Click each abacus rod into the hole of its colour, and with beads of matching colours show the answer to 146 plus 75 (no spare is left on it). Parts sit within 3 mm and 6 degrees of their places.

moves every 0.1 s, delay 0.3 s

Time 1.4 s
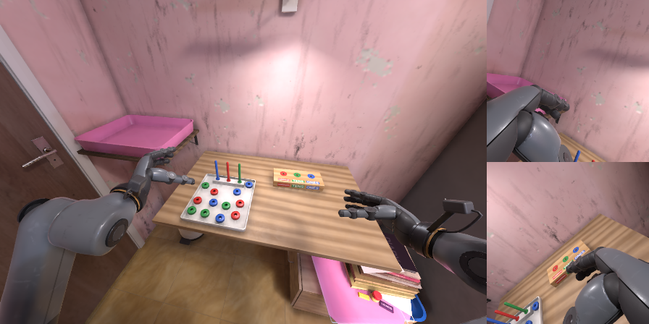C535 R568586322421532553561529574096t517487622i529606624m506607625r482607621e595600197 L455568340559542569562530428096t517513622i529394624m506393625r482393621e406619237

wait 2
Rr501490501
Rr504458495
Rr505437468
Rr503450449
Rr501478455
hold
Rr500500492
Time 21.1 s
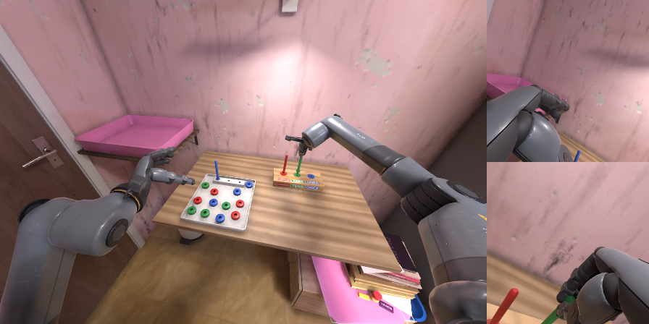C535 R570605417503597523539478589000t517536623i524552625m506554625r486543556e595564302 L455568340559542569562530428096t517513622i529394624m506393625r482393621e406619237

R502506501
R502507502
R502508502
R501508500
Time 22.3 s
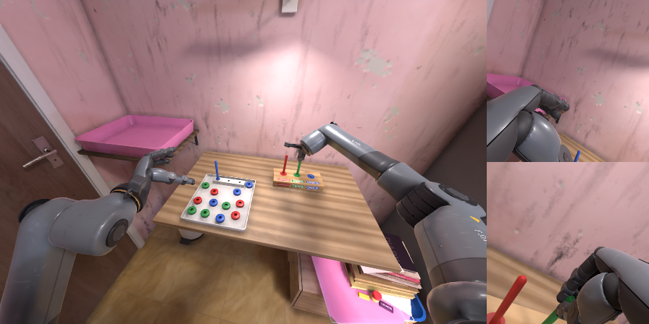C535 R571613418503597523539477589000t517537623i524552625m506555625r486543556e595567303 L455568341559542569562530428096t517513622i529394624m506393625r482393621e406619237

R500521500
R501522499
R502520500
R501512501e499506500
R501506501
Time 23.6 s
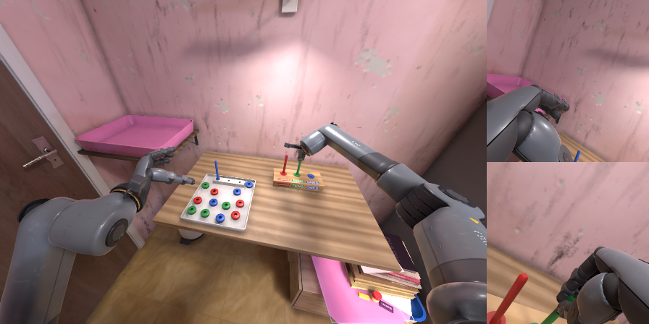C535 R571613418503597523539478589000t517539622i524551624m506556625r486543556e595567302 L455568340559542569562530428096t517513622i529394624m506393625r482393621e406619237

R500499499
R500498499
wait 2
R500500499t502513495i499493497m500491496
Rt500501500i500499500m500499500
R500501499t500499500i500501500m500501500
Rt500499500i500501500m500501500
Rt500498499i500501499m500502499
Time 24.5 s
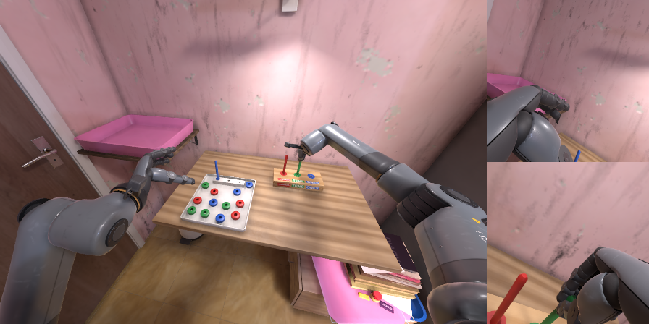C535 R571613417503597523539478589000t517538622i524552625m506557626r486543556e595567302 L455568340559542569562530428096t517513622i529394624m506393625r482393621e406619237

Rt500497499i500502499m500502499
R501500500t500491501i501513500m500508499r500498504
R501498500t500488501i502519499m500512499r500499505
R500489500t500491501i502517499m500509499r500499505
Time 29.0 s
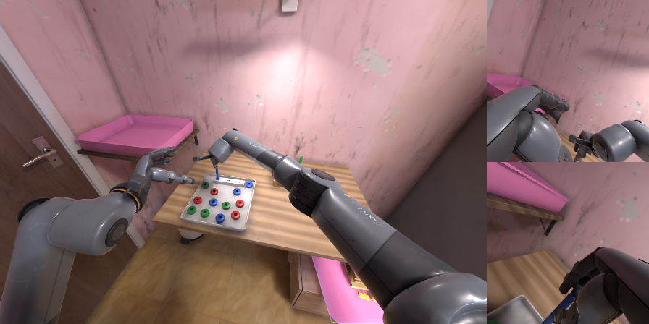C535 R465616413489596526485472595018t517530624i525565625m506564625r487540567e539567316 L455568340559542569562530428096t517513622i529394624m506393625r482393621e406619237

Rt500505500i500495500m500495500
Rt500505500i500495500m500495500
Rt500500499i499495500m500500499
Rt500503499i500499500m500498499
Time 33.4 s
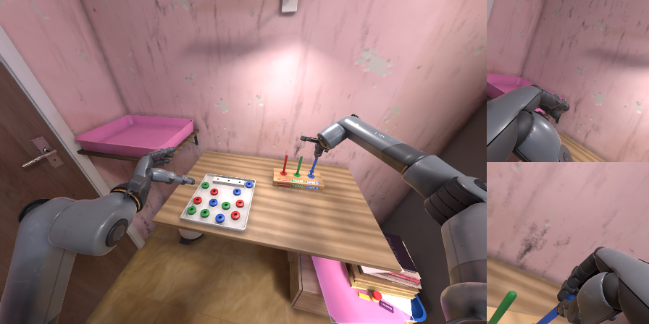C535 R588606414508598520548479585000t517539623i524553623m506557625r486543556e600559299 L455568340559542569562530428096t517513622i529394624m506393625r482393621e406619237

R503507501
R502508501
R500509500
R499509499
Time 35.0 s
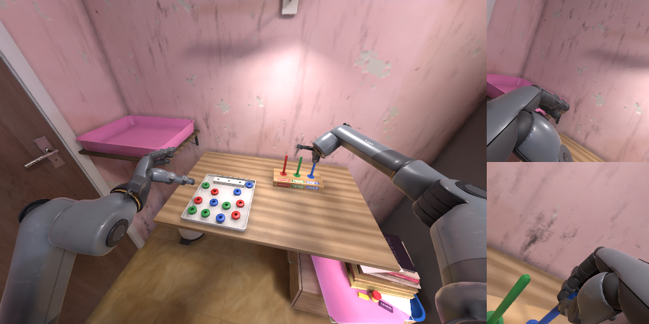C535 R588614416510597521547477585000t517542622i524551623m506560625r486543556e599563301 L455568341560541569562530428096t517513622i529394624m506393625r482393621e406619238

hold
hold
hold
R501504500e501504499
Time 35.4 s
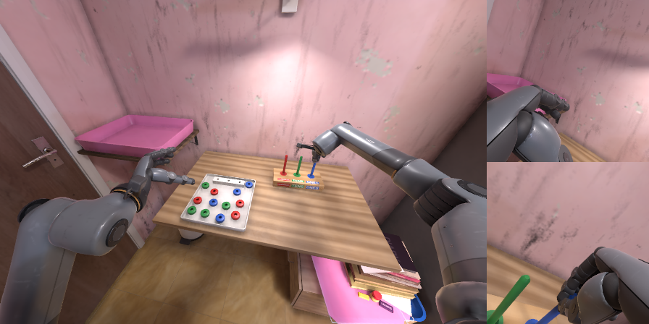C535 R588613415511598519547478585000t517542622i524550623m506560625r486543556e599562300 L455568341559542569562530428096t517513622i529394624m506393625r482393621e406619237

R501503499
R501502499
R500501499
R500499500
R500498500
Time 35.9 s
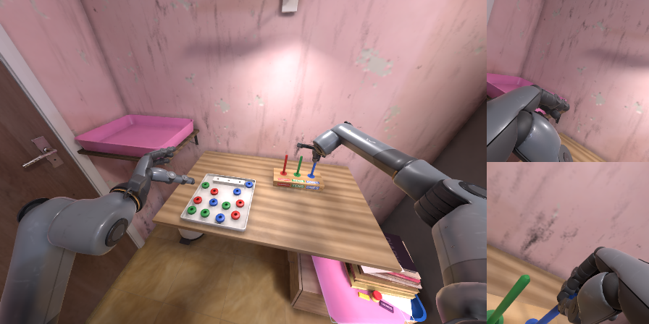C535 R588613414510598519547478585000t517542622i524550623m506560625r486543556e600562299 L455568340559542569562530428096t517513622i529394624m506393625r482393621e406619237

hold
hold
hold
hold
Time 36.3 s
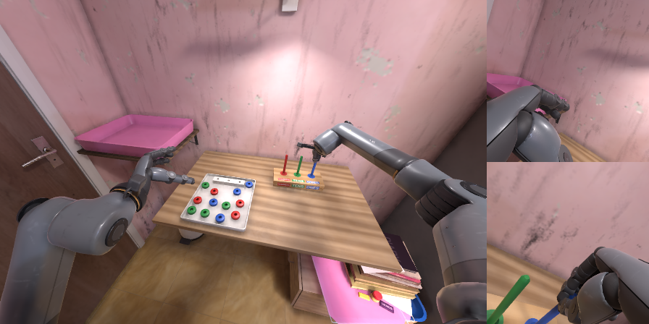C535 R588613414510598518547479586000t517542622i524550623m506560625r486543556e599562299 L455568340559542569562530428096t517513622i529394624m506393625r482393621e406619237

R500500500t503519492i499493497m500486494
Rt501507498i500498499m500495498
R500501499t500499500i500501500m500501500
Rt500499500i500501500m500501500
Rt500498500i500502500m500501500
Rt500498500i500502500m500501500
Rt500493500i501508500m500504499r500499502
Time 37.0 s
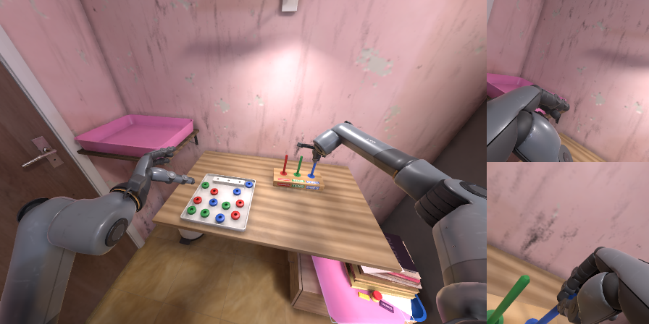C535 R588613414510598519547479585000t517541623i524552623m506562626r486543556e600562299 L455568340559542569562530428096t517513622i529394624m506393625r482393621e406619237

R501498500t500487500i502517501m500510498r500499505
R501490500t500488501i502520501m500510498r500497506
R499480499t500491501i501515501m500505499r500498506
R492471497i500503501m500498500r500499505
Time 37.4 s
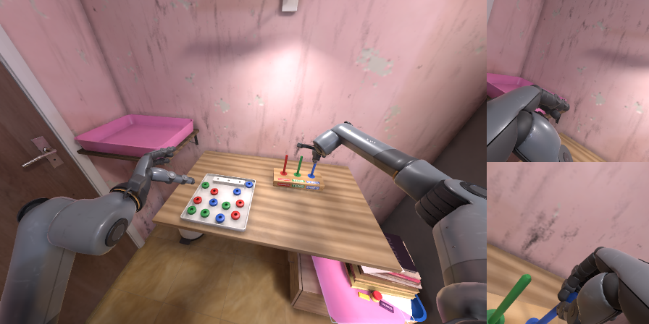C535 R588613414510598519547479586013t517534623i525559623m506567625r487542558e600562299 L455568340559542569562530428096t517513622i529394624m506393625r482393621e406619237

R486466496i500498501r500500504
R485471496i500496500
R489481497i500498500
R495492499
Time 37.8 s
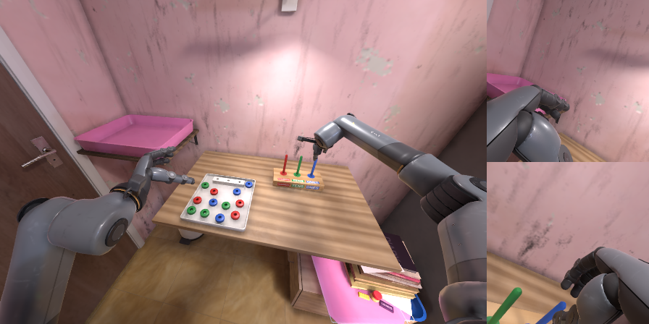C535 R585602413510598519547479585029t517525624i526571625m506570624r487540565e600558299 L455568340559542569562530428096t517513622i529394624m506393625r482393621e406619237

hold
hold
hold
hold
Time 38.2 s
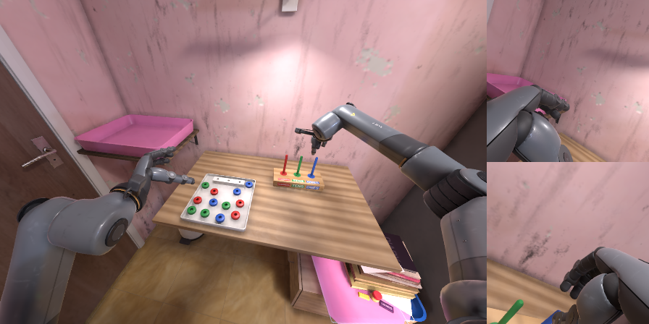C535 R582597413510598519547479585028t517525624i526569625m506570624r487540566e600556299 L455568340559542569562530428096t517513622i529394624m506393625r482393621e406619237

Rt500496501i501505502m500496498
Rt500485502i502517503m500484487
Rt500472500i503528500m500476470
Rt500469498i503528497m500481460
Rt500477496i502519496m500493470
Rm500498482
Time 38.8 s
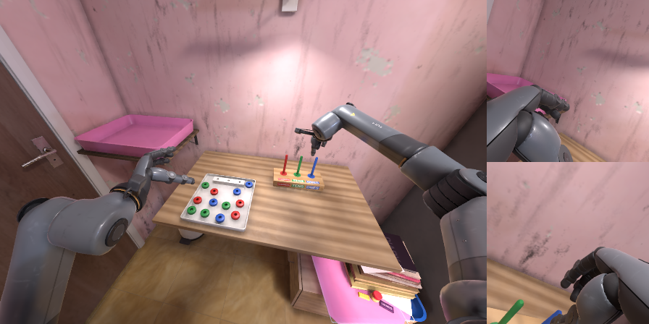C535 R582597413510598519547479585043t517510625i527587627m506553609r487540566e600556299 L455568340559542569562530428096t517513622i529394624m506393625r482393621e406619237

Rm500499492
Rt500498500
hold
R497500498t500511502i499491502
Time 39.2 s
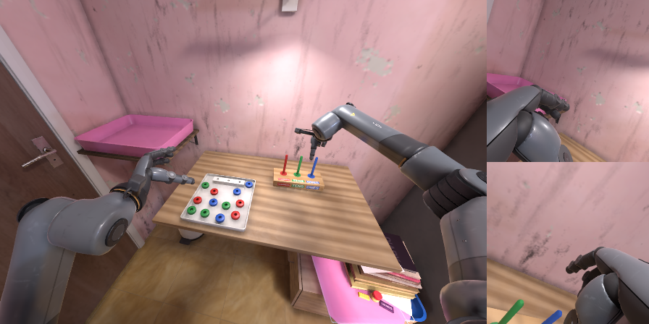C535 R582597413510598519547479585070t517488622i529605623m506544576r487540566e600556299 L455568340559542569562530428096t517513622i529394624m506393625r482393621e406619237

R491503494499498502500t500517502i498485502
R483507488498496503500t500516501i498485501
R473511482498494504500t500512500i499489500
R465515477498493505500t500506500i499490500
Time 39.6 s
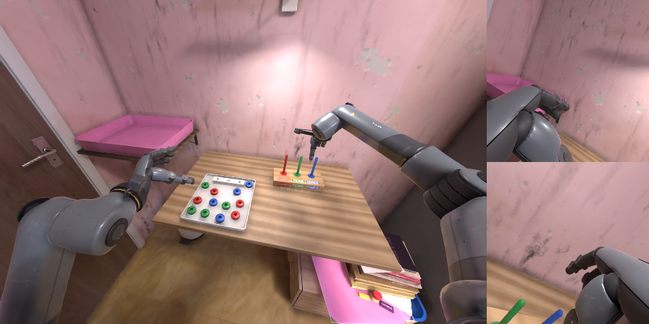C535 R580597411509598518547480586057t517497624i528597625m506544575r487540566e600556299 L455568340559542569562530428096t517513622i529394624m506393625r482393621e406619237

R462516476498492505500t500505500i500501500
R461517475498492506500t500513500i499494500m500500499r500500499
R461517475498492506500t500503500i500497500m500501500r500500501
R461517474497492506500t500501500
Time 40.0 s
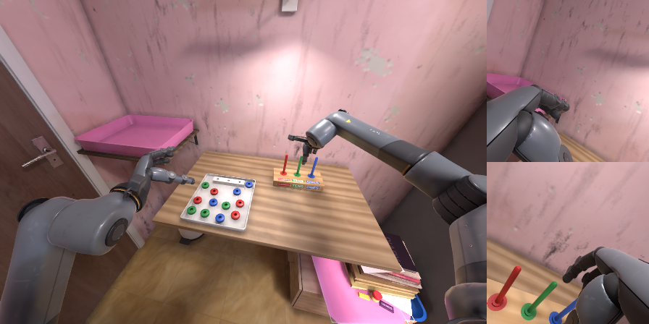C535 R566603402501599516539485591039t517508624i527585625m506544575r487540566e604558296 L455568340559542569562530428096t517513622i529394624m506393625r482393621e406619237

R461517474497492506500t500500499i500497500m500500501r500500501
R461517475498492506500t501513498i499485498m500499498r500500498
R461517475497491506500t500499500i500499500m500499500r500500499e499513499
R461517475497491506500
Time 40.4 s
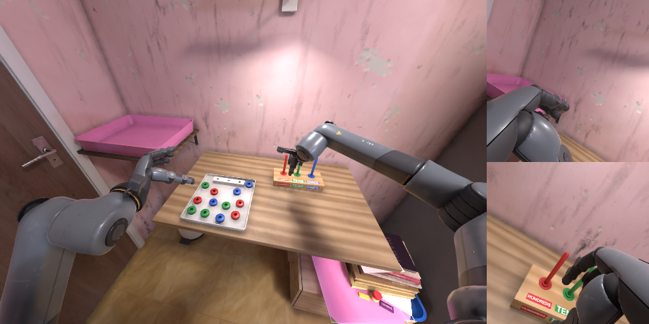C535 R548611391490599512528491595033t517513624i527581625m506544575r487540567e605560294 L455568340559542569562530428096t517513622i529394624m506393625r482393621e406619237

R460517475498492506500m500500501r500500501
R461518476498492506500
R461518476497492506500
R461517476498492506500
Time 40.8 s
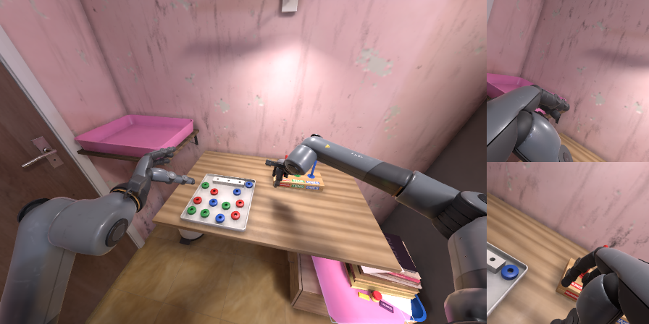C535 R530619380480598507517496599031t517514623i527580625m506543575r487540566e604566294 L455568340559542569562530428096t517513622i529394624m506393625r482393621e406619237

R461518475498492506500
R462518475498492506500
R464517477498492505500
R467516479498493505500
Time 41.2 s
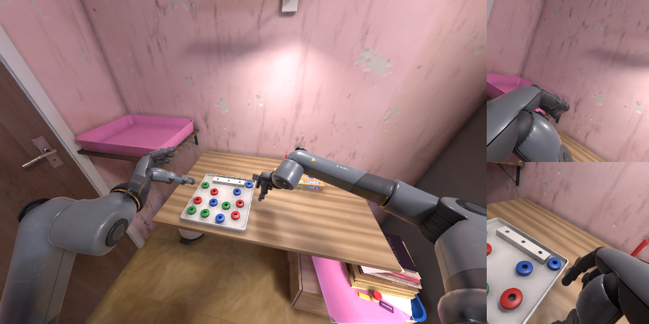C535 R513627369471596501505500600032t517513624i527580625m506543575r487540567e601572296 L455568340559542569562530428096t517513622i529394624m506393625r482393621e406619237

R476512484498495504500
R485507491499497502500
R493503496500498501500
hold
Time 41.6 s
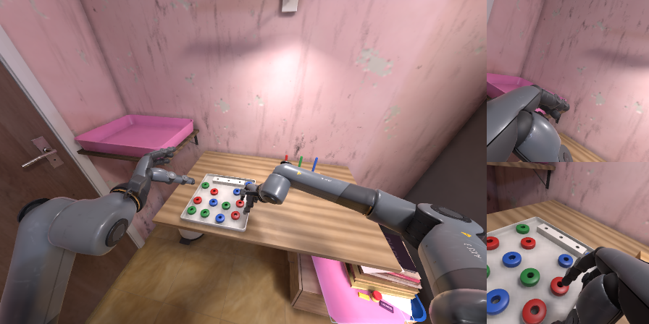C535 R499633360465593495494503600032t517513624i527580625m506543575r487540567e597578297 L455568340559542569562530428096t517513622i529394624m506393625r482393621e406619237

hold
R495505500
R490511501
R489517501
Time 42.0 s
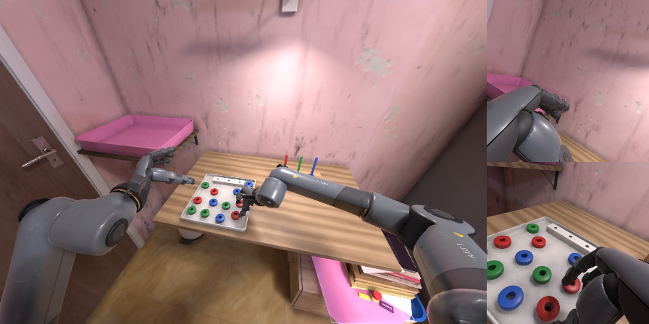C535 R497634359464593494492503600032t517513624i527580625m506543575r487540567e596579298 L455568340559542569562530428096t517513622i529394624m506393625r482393621e406619237

R491520501
R495518500
R499513500
R500507499
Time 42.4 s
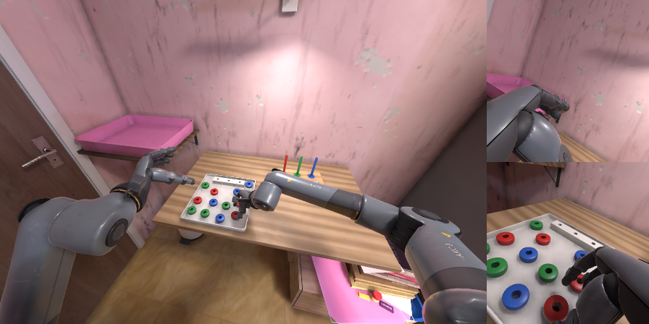C535 R492641359464593494492503600032t517513624i527580625m506543575r487540567e592583299 L455568340559542569562530428096t517513622i529394624m506393625r482393621e406619237

hold
hold
hold
Rt500507500i499494500
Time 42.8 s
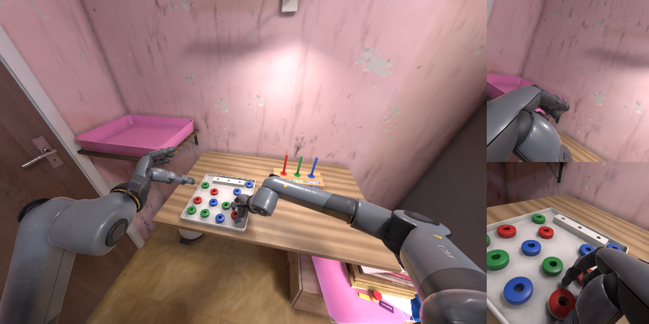C535 R492645359464593494492503600032t517513624i527580625m506543575r487540567e591584299 L455568340559542569562530428096t517513622i529394624m506393625r482393621e406619237

Rt500512500i499488500
Rt500512500i499488500
Rt500505499i499494498m500500499r500500499
Rt501511497i499488496m500500497r500500497
Rt502519495i498481494
R500494500t503521495m500500497r500500497
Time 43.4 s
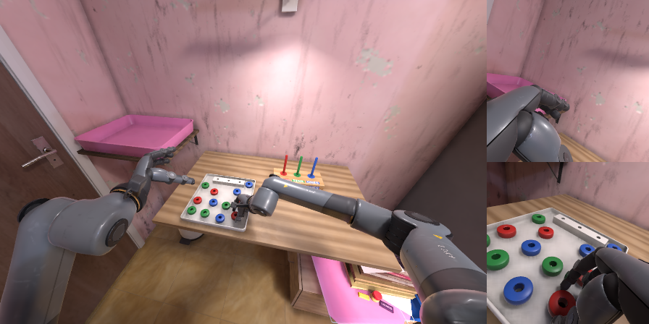C535 R492645359464593494492503600020t516521624i526572626m506543575r487540567e591584299 L455568340559542569562530428096t517513622i529394624m506393625r482393621e406619237

R500483500i499481494m500500497r500500497
R504474503500503500500m500500497r500500497
R509469508499509500500t505520495m500500497r500500497
R516468515500514500500m500500497r500500497
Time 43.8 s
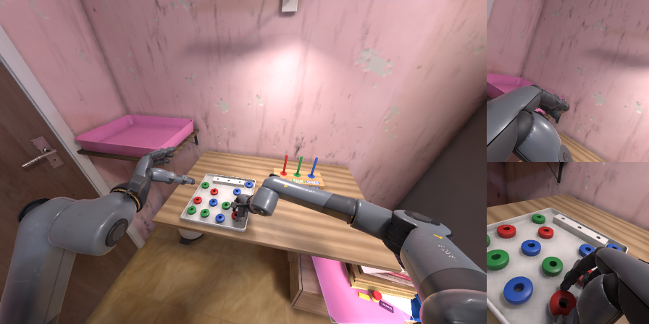C535 R492643359464593494492503600018t515522623i526570624m506543571r487540563e592583299 L455568340559542569562530428096t517513622i529394624m506393625r482393621e406619237

R522470521500516500500
R527473526500518500500m500500497r500501498
R530476528500519500500e502492501
R531478529500518499500
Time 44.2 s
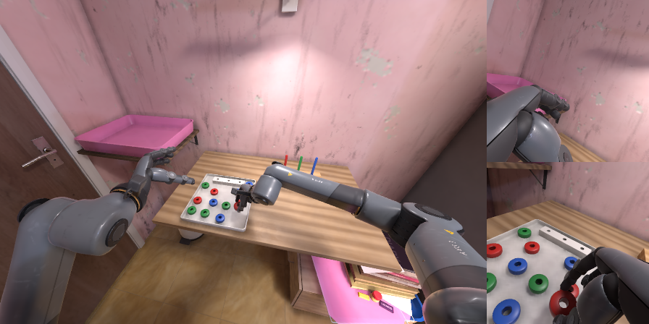C535 R497630364463593500508503600018t515522623i526570624m506544567r487540559e594577300 L455568340559542569562530428096t517513622i529394624m506393625r482393621e406619237

R531480530500518499500m500501498r500501499
R531481530500519500500
R531482530500519500500
R531482530500518500500i498481495r500501499
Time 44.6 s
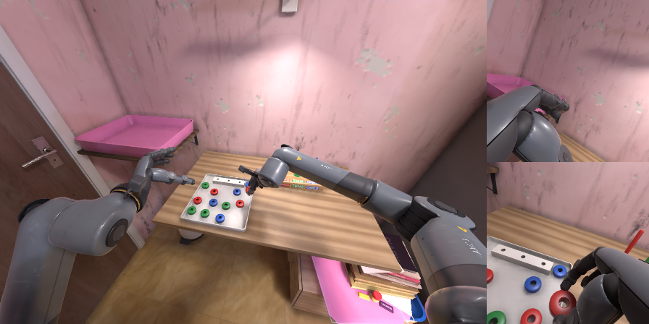C535 R511619377465593510535503594018t515522623i526570624m506544565r487541558e594573301 L455568340559542569562530428096t517513622i529394624m506393625r482393621e406619237

R531483530500518499500
R531484530500518499500
R531484531501518500500
R532485532501518500500
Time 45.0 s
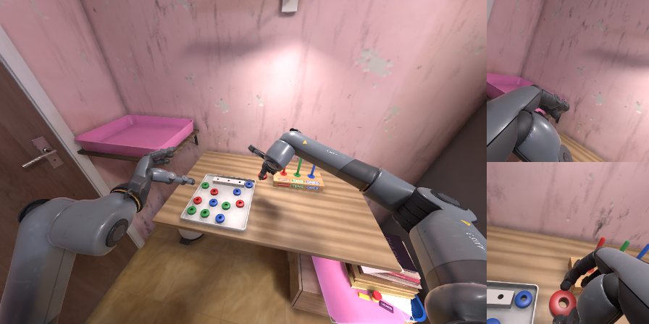C535 R525611391469593519560504580019t515522623i526570625m506545563r486542557e592569303 L455568340559542569562530428096t517513622i529394624m506393625r482393621e406619237

R532487532500519499500
R532489531500518499500
R531492530501517500500
R527497526501515500500t506520495
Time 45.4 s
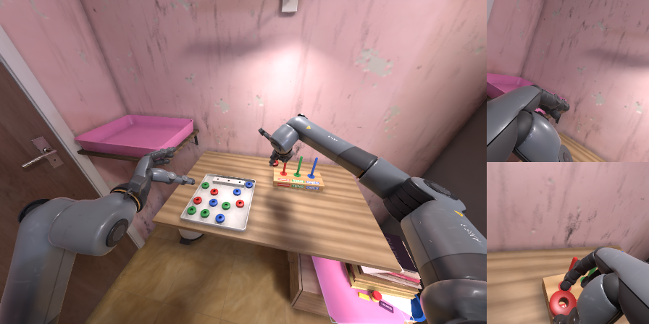C535 R539605405475593527580504560019t515522623i526570625m506545563r486543556e586565308 L455568340559542569562530428096t517513622i529394624m506393625r482393621e406619237

R519501519500511499500
R510502511500507499500
R504500504
hold
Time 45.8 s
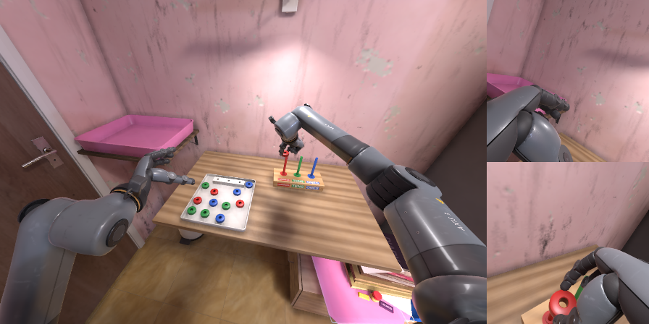C535 R552602417483593532592504539019t516522623i526570625m506545563r486543556e578561312 L455568340559542569562530428096t517513622i529394624m506393625r482393621e406619237

hold
hold
R501505502
R501509503
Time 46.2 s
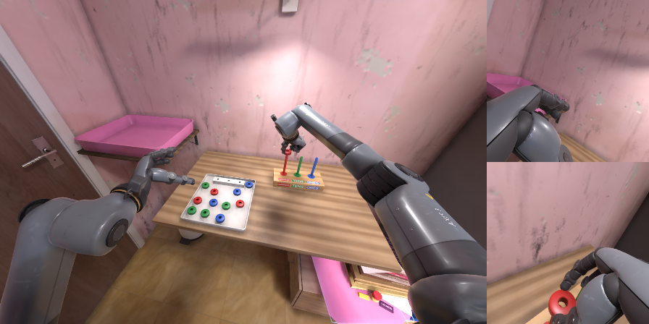C535 R554602419485593532593503536019t517522623i526570625m506545563r486543556e576561313 L455568340559542569562530428096t517513622i529394624m506393625r482393621e406619237

R501512502
R500513501
R500517500
R500522500
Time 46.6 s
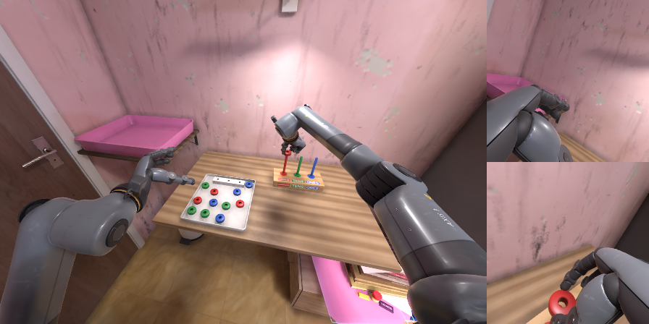C535 R554605420485593532593503536019t517522623i526570625m506545563r486543556e576562313 L455568340559542569562530428096t517513622i529394624m506393625r482393621e406619236

R500531500
R500538500
R500540500
R499538500e492509500
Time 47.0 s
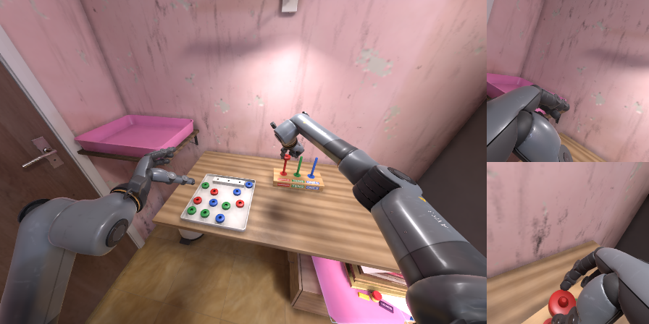C535 R554614420485593532593503536019t517522623i526570625m506545563r486543556e575566313 L455568340559542569562530428096t517513622i529394624m506393625r482393621e406619237

R500529499e493504502
R500518500
R500509499
hold
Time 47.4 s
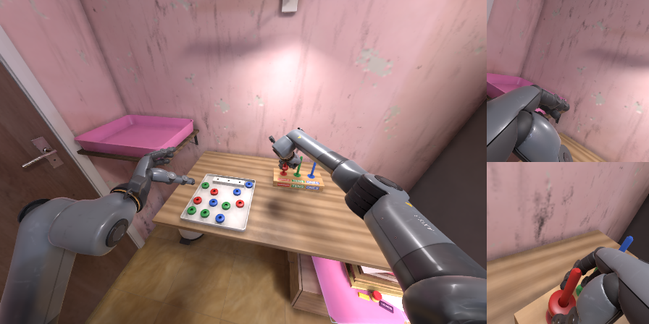C535 R554631420485593532593503536019t517522623i526570625m506545563r486543556e571570313 L455568340559542569562530428096t517513622i529394624m506393625r482393621e406619237

hold
R500499500
Rt502515497i499485496
R500500500t501505499i500495499
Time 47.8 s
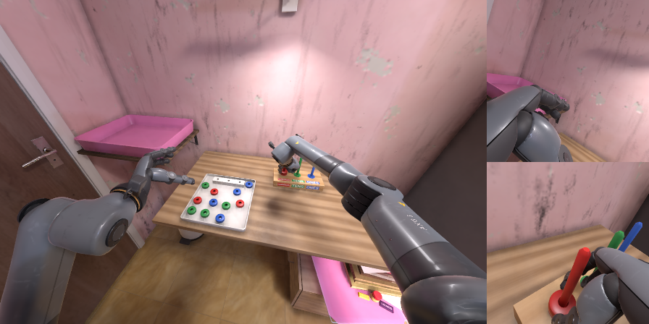C535 R554634420485593533593503536019t517522623i526570625m506545563r486543556e571571313 L455568340559542569562530428096t517513622i529394624m506393625r482393621e406619237

R500501500t500499500i500501500
Ri500501500
Rt500498500i500502500
Ri500502500
R500499499t501494500i501505500m500500502r500499502
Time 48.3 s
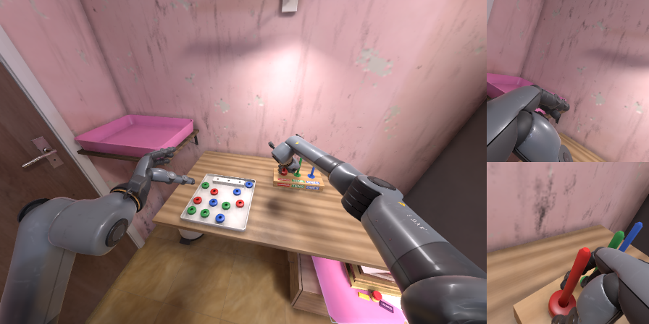C535 R554634420485593533593503536021t516520623i526572625m506545563r486543556e570571313 L455568340559542569562530428096t517513622i529394624m506393625r482393621e406619237

R499492493t501493500i501507500m500500506r500499505
R497484486t500494500r500498506
R495482477500497500500i500502500m500500506r500498506
R491485471500494500500m500500505r500499505
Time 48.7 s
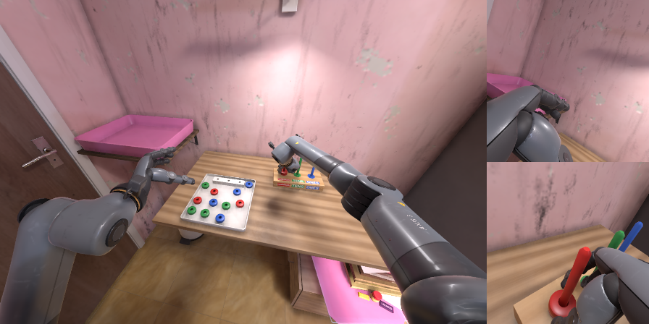C535 R554634419485593532593503536027t517517623i526576625m506544565r487542558e573571313 L455568340559542569562530428096t517513622i529394624m506393625r482393621e406619237

R477491471499491501500m500499505
R462496475500488501500r500500502
R452500480500486501500
R449501485500486500500r500500501
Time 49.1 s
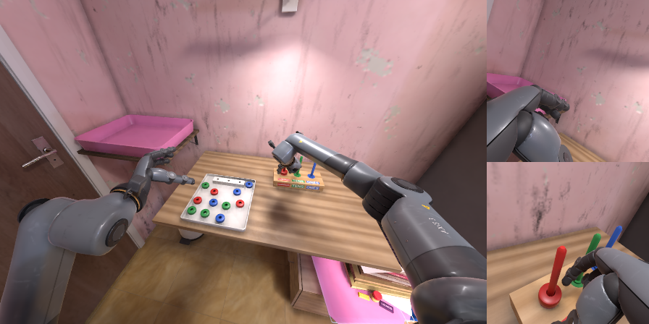C535 R550627409483593532591503541033t517512623i527580625m506544572r487540565e584569308 L455568340560542569562530428096t517513622i529394624m506393625r482393621e406619237

R447502489500487500500
R447503491500487501500
R448504492500486501500
R448504492500486501500
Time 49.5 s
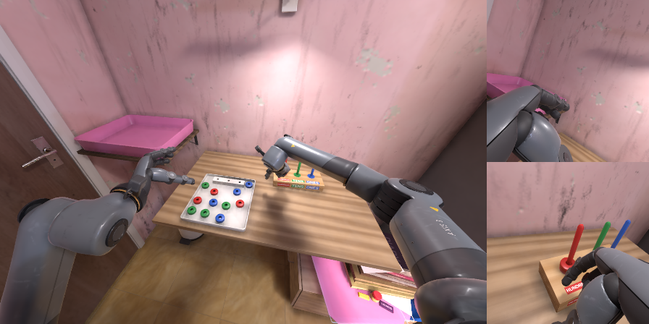C535 R530627401476593528581503559033t517512623i527580625m506543575r487540566e582569310 L455568340559542569562530428096t517513622i529394624m506393625r482393621e406619237

R447504492500487501500e476508506
R447504493501487501500e474509505
R448505493501487501500
R448506492501487501500
